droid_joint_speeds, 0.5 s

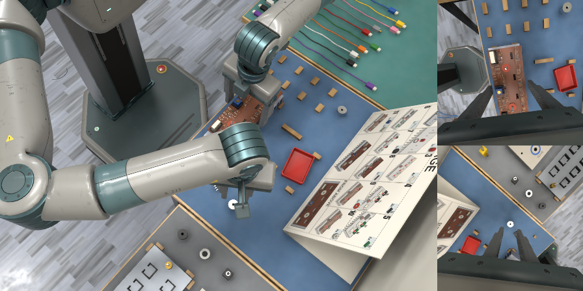R joints 93 37 -88 93 93 -94 -65, 648 -205 111, -1 0 -100, -85 -53 0, 36. L joints 85 17 -84 108 87 -95 1, 522 -3 69, 0 0 -100, 100 0 0, 99. Torso joints 617. Base. Camera 767 -409 920, -25 31 -92, 76 65 0

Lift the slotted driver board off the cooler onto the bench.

[0.00, 0.00, 0.00, 0.00, 0.00, 0.00, 0.00, 0.72, 0.00, 0.00, 0.00, -0.01, 0.00, 0.00, 0.00, 0.43, 0.000, 0.000, 0.000, 0.000]
